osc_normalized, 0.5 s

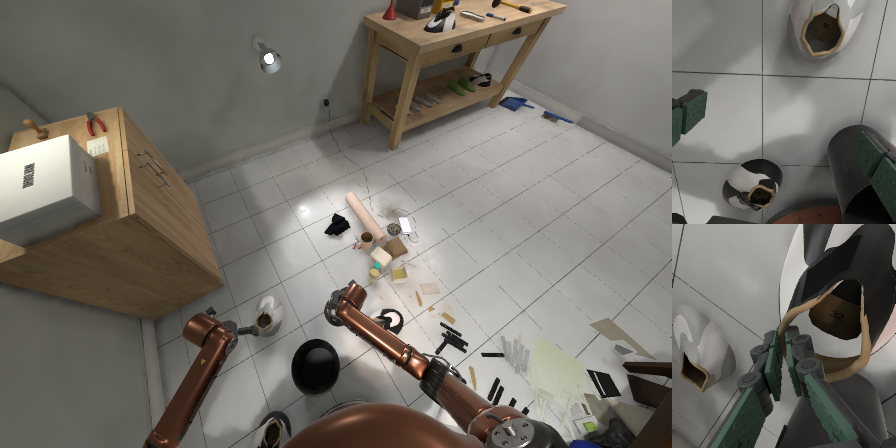R 629 -69 204, 18 30 -94, -47 -81 -35, 6. L 593 316 314, 0 0 -100, 0 -100 0, 138. Head -17 57. Camera 395 -20 1281, 51 -16 -84, -30 -95 0

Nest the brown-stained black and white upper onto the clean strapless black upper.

[-0.440, -0.596, -0.016, 0.004, -0.009, -0.057, 1.00, 0.000, 0.000, 0.000, 0.000, 0.000, 0.000, -1.00, 0.000, 0.000]
